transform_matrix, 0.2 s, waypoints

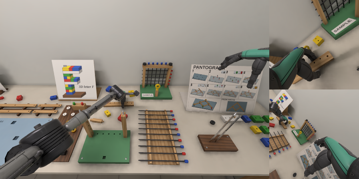R 502 -398 1108, 13 7 -99, 89 44 14, 96, tips 15 -12 123, 21 106 124, 4 106 125, -13 107 122, -28 104 102. L 663 80 776, 0 1 -100, -100 -4 0, 46, tips 15 -16 124, 24 -77 125, 6 -77 125, -10 -41 66, -21 -38 59. Base. Head 0 35. Camera 123 0 1354, 77 0 -64, 0 -100 0
right matrix: -0.441 0.888 0.126 0.502 0.897 0.436 0.065 -0.398 0.003 0.142 -0.990 1.108; gripper: 0.096; thumb: 0.015 -0.012 0.123; index: 0.021 0.106 0.124; middle: 0.004 0.106 0.125; ring: -0.013 0.107 0.122; little: -0.028 0.104 0.102
left matrix: 0.037 -0.999 0.000 0.663 -0.999 -0.037 0.011 0.080 -0.011 0.000 -1.000 0.776; gripper: 0.046; thumb: 0.015 -0.016 0.124; index: 0.024 -0.077 0.125; middle: 0.006 -0.077 0.125; ring: -0.010 -0.041 0.066; little: -0.021 -0.038 0.059
base: 0.000 0.000 0.000
head: 0.000 0.618

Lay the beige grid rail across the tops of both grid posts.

right matrix: -0.441 0.888 0.126 0.502 0.897 0.436 0.066 -0.398 0.003 0.142 -0.990 1.108
left matrix: 0.037 -0.999 0.001 0.663 -0.999 -0.037 0.010 0.080 -0.010 -0.001 -1.000 0.775; thumb: 0.015 -0.018 0.124; index: 0.024 -0.076 0.125; little: -0.021 -0.039 0.059
